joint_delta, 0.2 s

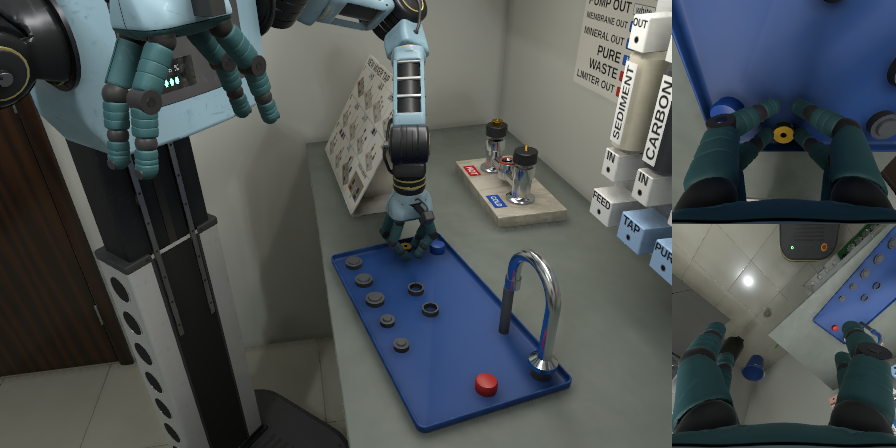R joints -21 134 47 119 -47 83 143, 366 -187 445, 0 0 -100, 0 100 0, 112, tips 19 -66 131, 19 66 131, -19 66 131, -19 -66 131. L joints 44 75 -95 120 -130 57 -68, 284 295 19, 0 0 -100, -59 -81 0, 8, tips 19 13 130, 19 -11 130, -19 -19 131, -19 18 131. Torso joints 827. Base. Camera 717 -435 586, -56 66 -51, 79 61 -7

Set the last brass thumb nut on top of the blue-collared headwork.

L509523513523520514531507t500502501i500495501m500505500r500496500 B500500500
